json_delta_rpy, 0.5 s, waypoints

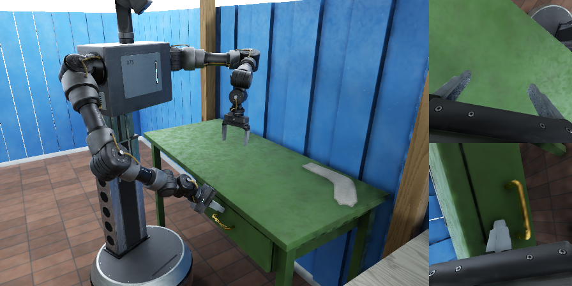R 523 10 724, 51 58 -63, -25 -60 -76, 0. L 429 261 932, 0 -10 -99, -100 3 0, 110. Base. Camera 1132 -908 1448, -53 76 -36, 82 57 0

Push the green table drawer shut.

{"right": {"position": {"x": -4.7, "y": -16.4, "z": 14.8}, "rotation": {"roll": 0.2, "pitch": -0.1, "yaw": -0.1}}, "left": {"position": {"x": 1.9, "y": 2.4, "z": -1.6}, "rotation": {"roll": -0.1, "pitch": 0.1, "yaw": 0.0}}, "base": {"forward": 0.1, "left": 0.0, "turn_left": 0.1}}
